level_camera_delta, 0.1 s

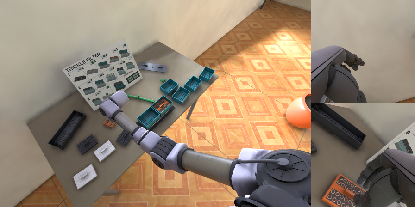R -273 733 390, 0 100 0, -92 0 39, 19, tips 15 30 124, 22 64 125, 5 63 125, -11 40 66, -27 37 59. L -530 507 -125, -36 93 5, 83 34 -45, 96, tips 15 12 123, 26 -105 124, 5 -106 125, -16 -106 122, -40 -102 103. Base. Head -46 57. Camera 1577, 0 84 54, 100 0 0

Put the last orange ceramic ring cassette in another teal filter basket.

R500505500500500500499t500500500i500500499r500500500l500500500 L500500500
